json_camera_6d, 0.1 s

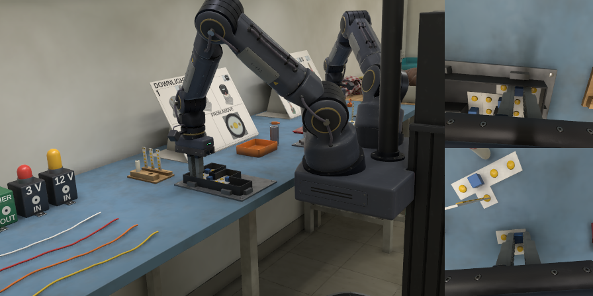R 475 -130 2094, 5 96 27, -74 22 -64, 13. L -74 83 1414, 6 96 27, -78 -12 61, 13. Base. Camera 486, -6 -96 -27
{"right": {"position": [0.475, -0.130, 2.094], "rotation": [0.670, 0.165, -0.724, -0.740, 0.220, -0.635], "gripper": 0.013}, "left": {"position": [-0.074, 0.083, 1.414], "rotation": [-0.624, 0.244, -0.743, -0.779, -0.122, 0.614], "gripper": 0.013}, "base": [0.000, 0.000, 0.000]}

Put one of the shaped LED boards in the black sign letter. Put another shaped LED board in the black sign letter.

{"right": {"position": [0.475, -0.130, 2.094], "rotation": [0.670, 0.167, -0.724, -0.741, 0.221, -0.635], "gripper": 0.007}, "left": {"position": [-0.074, 0.084, 1.414], "rotation": [-0.623, 0.243, -0.743, -0.780, -0.121, 0.615], "gripper": 0.028}, "base": [0.000, 0.000, 0.000]}
